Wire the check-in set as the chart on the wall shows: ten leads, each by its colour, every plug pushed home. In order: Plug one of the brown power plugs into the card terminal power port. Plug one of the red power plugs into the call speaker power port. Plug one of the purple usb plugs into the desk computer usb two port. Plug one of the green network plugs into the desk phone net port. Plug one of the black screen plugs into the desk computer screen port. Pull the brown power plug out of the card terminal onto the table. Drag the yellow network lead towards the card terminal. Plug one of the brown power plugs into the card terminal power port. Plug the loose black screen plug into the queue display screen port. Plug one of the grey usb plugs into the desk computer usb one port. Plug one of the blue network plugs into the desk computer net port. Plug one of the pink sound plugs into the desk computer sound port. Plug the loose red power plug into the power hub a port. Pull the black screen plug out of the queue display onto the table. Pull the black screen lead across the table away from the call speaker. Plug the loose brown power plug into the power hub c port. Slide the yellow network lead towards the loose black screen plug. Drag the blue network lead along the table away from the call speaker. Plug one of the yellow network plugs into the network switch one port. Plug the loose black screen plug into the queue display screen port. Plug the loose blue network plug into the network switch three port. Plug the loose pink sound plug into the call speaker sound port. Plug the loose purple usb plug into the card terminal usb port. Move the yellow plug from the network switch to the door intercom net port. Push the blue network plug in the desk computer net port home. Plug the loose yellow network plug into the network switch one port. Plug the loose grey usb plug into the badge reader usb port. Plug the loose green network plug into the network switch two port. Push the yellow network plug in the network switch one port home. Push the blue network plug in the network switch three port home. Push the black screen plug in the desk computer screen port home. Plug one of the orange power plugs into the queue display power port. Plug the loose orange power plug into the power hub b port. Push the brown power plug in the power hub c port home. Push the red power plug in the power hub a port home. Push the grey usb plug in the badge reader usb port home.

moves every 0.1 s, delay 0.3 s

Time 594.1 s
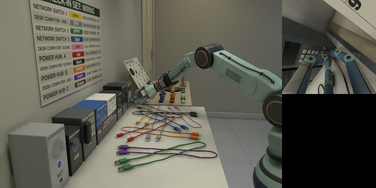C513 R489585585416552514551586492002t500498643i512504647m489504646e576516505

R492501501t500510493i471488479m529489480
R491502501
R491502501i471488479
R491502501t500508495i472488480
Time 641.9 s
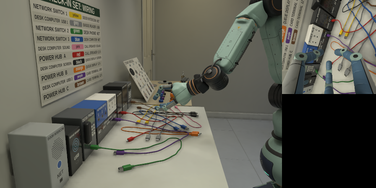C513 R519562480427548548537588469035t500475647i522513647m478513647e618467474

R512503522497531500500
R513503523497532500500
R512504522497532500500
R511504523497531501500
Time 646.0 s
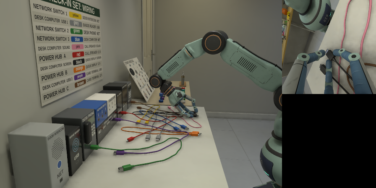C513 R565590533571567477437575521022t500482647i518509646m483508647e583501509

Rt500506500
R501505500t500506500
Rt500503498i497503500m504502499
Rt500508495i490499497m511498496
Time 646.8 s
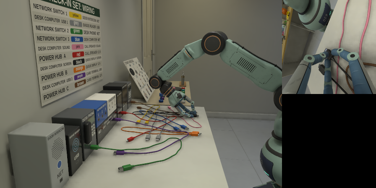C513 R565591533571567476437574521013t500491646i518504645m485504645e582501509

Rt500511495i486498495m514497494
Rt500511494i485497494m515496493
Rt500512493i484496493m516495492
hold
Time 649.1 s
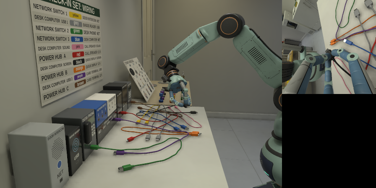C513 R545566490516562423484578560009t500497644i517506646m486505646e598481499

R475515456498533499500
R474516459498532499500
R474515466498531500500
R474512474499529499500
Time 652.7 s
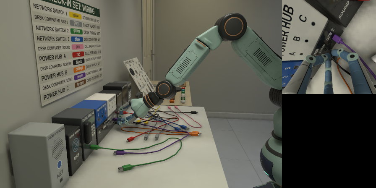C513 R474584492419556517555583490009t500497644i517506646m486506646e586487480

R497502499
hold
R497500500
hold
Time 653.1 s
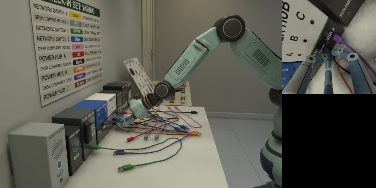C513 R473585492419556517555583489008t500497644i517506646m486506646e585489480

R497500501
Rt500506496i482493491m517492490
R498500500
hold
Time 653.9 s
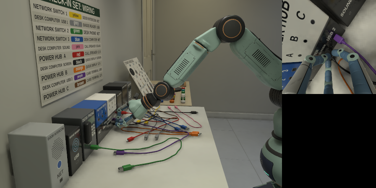C513 R472585492419556517555583490008t500498643i517507646m486505646e585489480

R495500501t500513492m527487482
R494500501
R493501501t500512492
R492501502
R491501502
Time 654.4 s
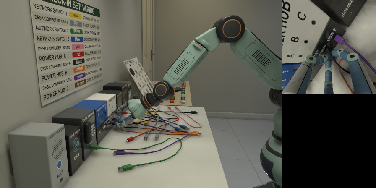C513 R471585492419557517556582490007t500499643i517507646m486506646e585489480

R490501502
R491502502t500508495i472487482m527487481
hold
Rt500510493i473488484m526488483
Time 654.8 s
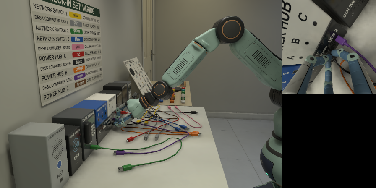C513 R470584492419556517555583490007t500501641i517506645m486505646e584490480

R498502500
R501502500
hold
R500502500
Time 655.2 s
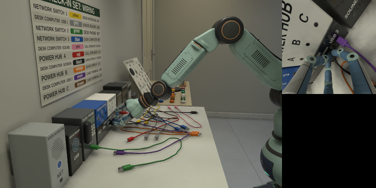C513 R470584492419556517555583490007t500501641i517506645m486505645e584490480

hold
hold
Rt500506496i486495493m514495493
Rt500501500i499500500m501500500
Rt500498500i502501500m498501500
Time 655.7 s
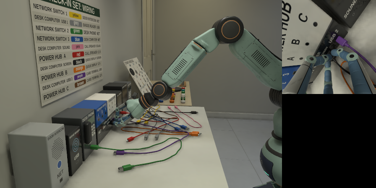C513 R470585492419556517555583490006t500501642i517505646m486504645e584490480

Rt500496500i503502500m497502500
Rt500483502i508506500m492506500
R500501500t500474503i511510500m489509500
Rt500478503i506507500m494507500
Rt500490502i499502500m499503500
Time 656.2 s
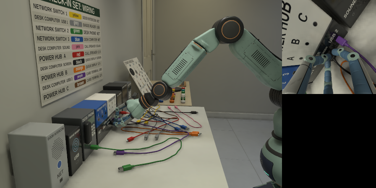C513 R470585492419556517555583490017t500494643i521508646m482507646e584490480

R499499500t500492504i495499501m502501501
R499499500t500492504
R501499500t500490504
R502499500t500490504i499500500
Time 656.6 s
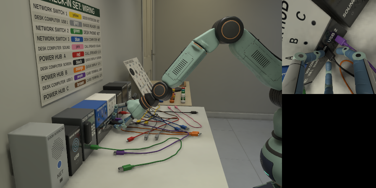C513 R470585492419556517555583490036t500479644i526514646m476513646e584490480

R505497499t500490504
R508495499t500491503
R511492498
R513489497t500500499
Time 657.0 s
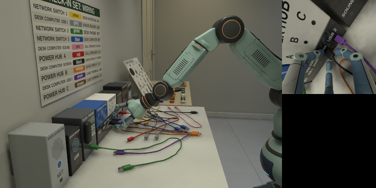C513 R472585492419556517555583490036t500475647i523513647m477513647e585489480

R516485502500500499500t500507498i497498499m503498499
R520484512501501497500t500512496i492495497m508495497
R522485526501502494500t500508499i496498500m504497500
R521487539501502492500t500501499i500500501m500500501
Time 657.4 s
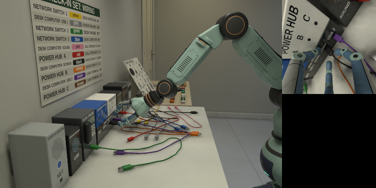C513 R477581491419556517555583490040t500469648i523513647m478513647e590484480

R520490551501503491500t500504499i495497498m505497498
R519493558501504491500t500502500i499500500m500500501
R517496558500503493500t500504499i495497498m505497498
R513498552499502495500t500507498i490495496m510495496
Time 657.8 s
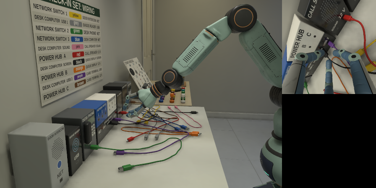C513 R486575504425563520562577489028t500477646i518511646m482510646e599478484

R512500550498502497500t500499501i502501501m498501501
R512501554498501499500
R512502561498500500500m493504503
R509503564498500502500
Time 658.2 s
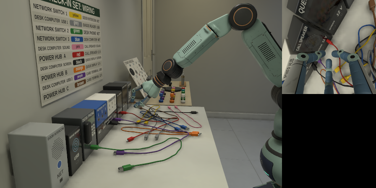C513 R493573528432570522569571486012t500484644i511507643m489506644e601477491

R508504563498499504500
R505504558499498505500
R503505553500498507500
R499508547501497508500
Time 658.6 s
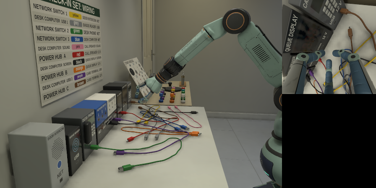C513 R498574555432570519568571483025t500479646i517510646m483510647e599482502

R496509539502496508500
R493509528502497506500
R490510519501498504500
R492507510
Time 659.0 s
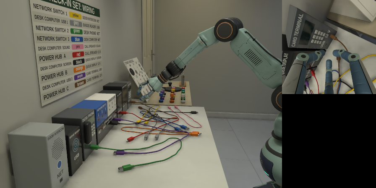C513 R498577577424563516562577487025t500479646i517510646m482510647e596491515

R497503504
R500500501501501501500
hold
R500500499
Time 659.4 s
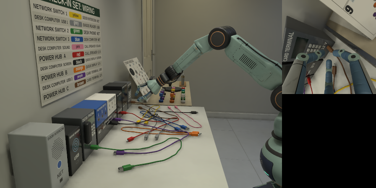C513 R495580584421560514559580489025t500479646i517510646m482510647e594496520

hold
R495505500500500501500
R490511502500500503500
R488513502500500504500
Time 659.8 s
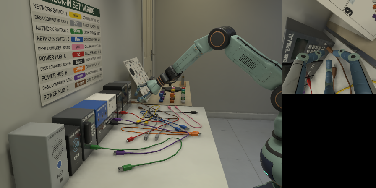C513 R495580584421559515558581489025t500479646i517510646m482510647e594496520

R489511502501499504500
R491508501
R493505501
R496503501500501501500
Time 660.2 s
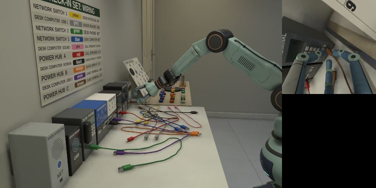C513 R491584585418555515554583490025t500479646i517510646m482510647e591501522

R498502501
R499501500
hold
hold
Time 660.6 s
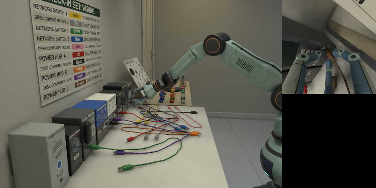C513 R488586585417554516553584490025t500480646i517510646m482510647e589503523

Rt500502500i498499500m503498500
Rt500504500i496498500m504498500
Rm505497500
Rt500504500i496498500m505497500
Rt500504500i501500500m505497500
Rt500504501i501500500m505497500
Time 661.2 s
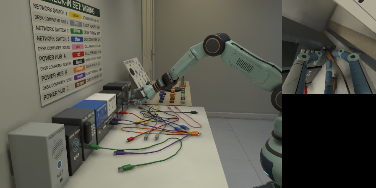C513 R488586585417554516553584490019t500483646i515509646m485509647e589503523

Rt500504501m500500499
Rt500505500
Rt500506497i491495496m510494495
Rt500510493i484491491m518490490
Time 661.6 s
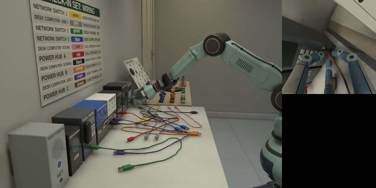C513 R488586585417554516553584490014t500487647i516509647m489506648e589503523

Rt500508494i487493493m516492492
Rt500508495i487494493
Rt500508495i485494492m516493491
Rt500509495m517492490
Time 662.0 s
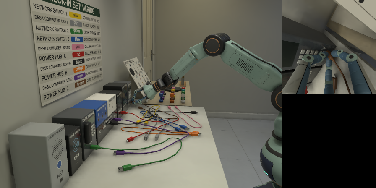C513 R488586585417554516553584490007t500491645i514506646m490504646e589503523

Rt500510495i483493491m518492489
Ri482493490m519491488
R500500501t500511494i481492489m520491487
hold
Rt500511494i480492488m522490486
R500500501t500513493i478491487m523489485
Ri477491486m524489484
R501500501t500514492i476490485m525489483
R502500501i475490484m526488482
R503500501t500515491i474489483m527488481
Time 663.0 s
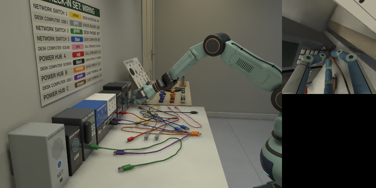C513 R488586585417554515553584490007t500492644i513506646m490504646e589503523

R504500500
R505500500
R506500500
Ri473491482m528489480
hold
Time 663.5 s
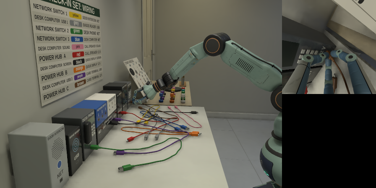C513 R489586585417553515553584490006t500492645i513506646m490504646e590503523

hold
R504500500
R505500500
R506500500t500514492i474492483m527490481
R504500500t500513493m526490482
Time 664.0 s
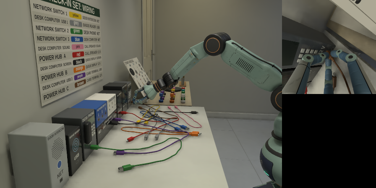C513 R489586585417553515553585490006t500492644i513506646m490504646e590503523

R502500499t500509495i477493486m524492485
R502500498t500506497i481495490m520494489
R503500499i481494489m521494488
R503500499t500506497m522493487
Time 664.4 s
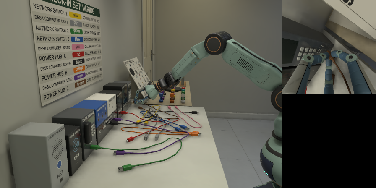C513 R491586585417554516553584490006t500493644i513507646m490505646e591502523

R504499499
R506499499
R510499498500501500500
R514498496500503499500
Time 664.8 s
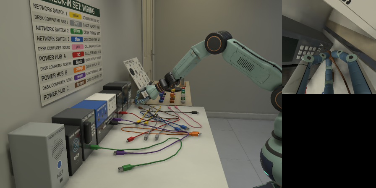C513 R493586584417554516553584490007t500493645i513508646m490505647e591501522

R518497493500504499500
R519497491500504499500t499505497m523494486
R520498489500505499500
R519499486500506499500
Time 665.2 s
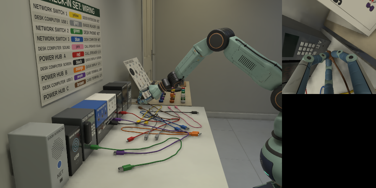C513 R499585583418554519553584488007t500493645i513508646m490505647e594496520

R518500484499506499500i480494488
R517501483499505499500
R515502484500505499500t499504498
R514503485500505498500t499504498
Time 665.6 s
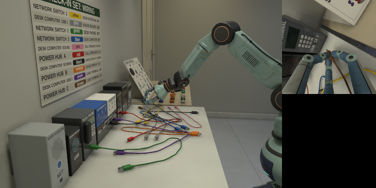C513 R507585577420555525552583483007t500492644i513508646m490505647e597489514

R513503486500505498500t499504498m524494486
R511503487500505499500t499504498
R509502489500504499500t499504498
R508502492499504499500t499504498
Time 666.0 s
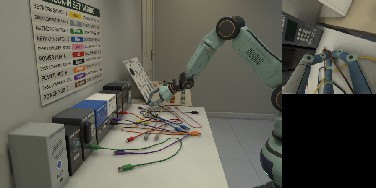C513 R514586570424556531553583479007t500492645i513508646m490505647e600484509

R507502494t499504498
R505502495500502500500t499504498i480493488m524495485
R503502497t499504498
Rt499504498
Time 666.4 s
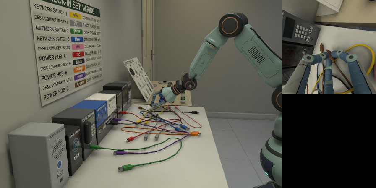C513 R517587567426557535552582476007t500492645i513508646m490505647e601482506

Rt499503498
Rt499503498m524495485
R501500500500500499500t499503499i481495490m521497488
R504500498t499502500i482496491m520497490
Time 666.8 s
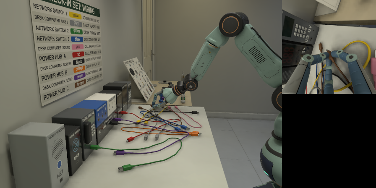C513 R518587566426557536551582475007t500492645i513507646m490505646e601482506

R507499495499499498500t499501500i483496491m519497490
R510499492498498497500t499501500i484496492m518498491
R512500490498497496500t499501500
R511502491498497496500t499501500
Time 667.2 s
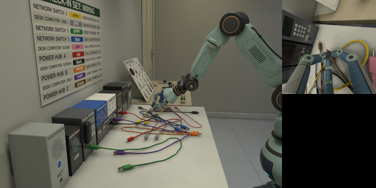C513 R520587564427559535554581475008t500491645i513507646m490505647e602481505

R508502494498497495500t499501499i485496492m518497491
R505503497497497495500t499501499
R503503498498497496500t499501499
R501503499499498497500t499501500
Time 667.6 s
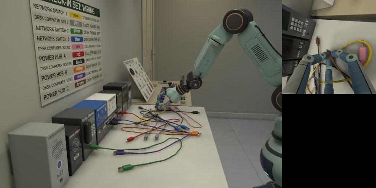C513 R524588561429564530559577475008t500491645i513507646m490505647e604479503

R500503500499499498500t499501500i485496493
Rt499501500
R500502500i489497495m513496493
Rt500500499i496499498m505499498
